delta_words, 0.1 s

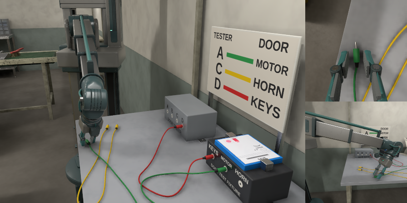R -247 468 848, -28 87 42, 83 0 55, 27. Base. Camera 487, 0 35 94, 100 0 0

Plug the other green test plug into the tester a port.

R down 1 close 8 B500500500
